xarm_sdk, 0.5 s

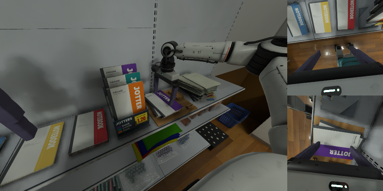R 495 -353 75, 0 0 -100, 100 6 0, 128. L 334 166 263, 0 0 -100, 0 -100 0, 128. Base. Head -28 36. Camera 147 -41 417, 71 -38 -59, -47 -88 0
right.set_servo_cartesian([494.8, -352.8, 74.6, 179.8, 0.2, 93.4])
right.set_gripper_position(850)
left.set_servo_cartesian([333.8, 165.9, 263.1, 180.0, 0.0, 0.0])
left.set_gripper_position(850)
base.move(0.0, 0.0, 0.0)
head.move(-27.9, 36.2)

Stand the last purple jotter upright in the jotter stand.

right.set_servo_cartesian([495.5, -353.2, 60.9, 179.9, 0.0, 93.0])
left.set_servo_cartesian([333.7, 165.7, 263.1, 180.0, 0.0, 0.0])
base.move(-0.1, 0.0, 0.0)
head.move(-27.8, 36.3)
